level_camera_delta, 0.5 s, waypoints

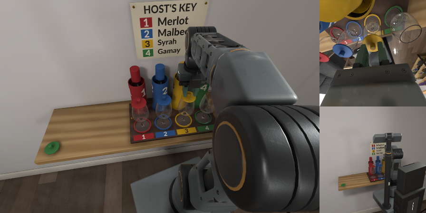R 110 386 394, 1 100 0, 100 -1 6, 26. Base. Camera 592, 0 77 64, 100 0 0

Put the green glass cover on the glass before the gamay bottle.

R425449483500491501500 B500500500
